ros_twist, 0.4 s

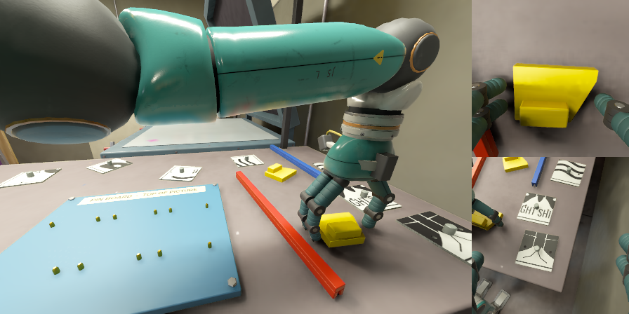R 384 -411 199, 56 34 -76, 51 -86 -1, 126, tips 0 -75 146, 12 74 147, -12 74 147. L 422 -172 20, 2 0 -100, 13 -99 0, 85, tips 0 52 145, 12 -50 147, -12 -50 147. Base. Head 0 20. Camera 201 0 215, 94 0 -34, 0 -100 0

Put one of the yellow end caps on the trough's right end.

right_twist: {linear: {x: 0.000, y: 0.000, z: 0.000}, angular: {x: 0.00, y: 0.00, z: 0.00}}
right_gripper: {position: 0.126}
right_thumb: {thumb_x: 0.000, thumb_y: 0.000, thumb_z: 0.000}
right_index: {index_x: 0.000, index_y: 0.000, index_z: 0.000}
right_middle: {middle_x: 0.000, middle_y: 0.000, middle_z: 0.000}
left_twist: {linear: {x: 0.000, y: 0.000, z: -0.019}, angular: {x: 0.00, y: 0.00, z: 0.00}}
left_gripper: {position: 0.086}
left_thumb: {thumb_x: 0.000, thumb_y: 0.000, thumb_z: 0.000}
left_index: {index_x: 0.000, index_y: 0.000, index_z: 0.000}
left_middle: {middle_x: 0.000, middle_y: 0.000, middle_z: 0.000}
cmd_vel: {linear: {x: 0.000, y: 0.000}, angular: {z: 0.000}}
head: {pan: 0.00, tilt: 0.00}
